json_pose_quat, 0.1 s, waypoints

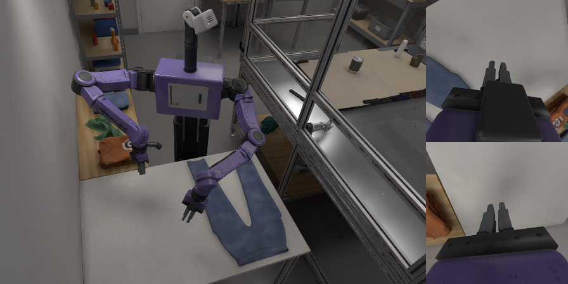R 443 -176 177, 18 2 -98, 83 53 16, 12. L 667 74 169, 30 -31 -90, -31 -93 22, 12. Base. Camera 1365 154 1329, -71 0 -70, -8 99 7
{"right": {"position": [0.443, -0.176, 0.177], "rotation": [0.074, 0.481, 0.872, 0.053], "gripper": 0.012}, "left": {"position": [0.667, 0.074, 0.169], "rotation": [0.137, 0.965, -0.137, 0.174], "gripper": 0.012}, "base": [0.000, 0.000, 0.000]}

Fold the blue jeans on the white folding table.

{"right": {"position": [0.432, -0.150, 0.192], "rotation": [0.047, 0.564, 0.824, 0.035], "gripper": 0.015}, "left": {"position": [0.674, 0.100, 0.181], "rotation": [0.115, 0.973, -0.099, 0.173]}}
